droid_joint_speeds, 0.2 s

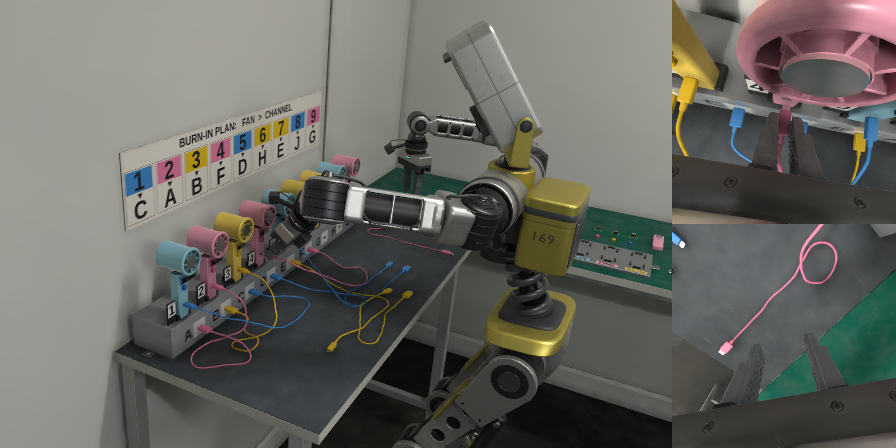R joints 88 73 -82 106 92 -96 -23, 405 -359 163, -1 1 -100, 83 -55 -1, 42. L joints 104 42 -118 107 56 -58 82, 545 181 122, 59 2 -81, 3 -100 0, 11. Torso joints 390. Base. Camera -254 1376 808, 43 -82 -39, -87 -49 6

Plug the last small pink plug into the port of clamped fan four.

[0.00, 0.00, 0.00, 0.00, 0.00, 0.00, -0.01, 0.61, -0.04, -0.05, 0.02, -0.13, 0.03, 0.04, -0.07, 1.00, 0.000, 0.000, 0.000, 0.00]
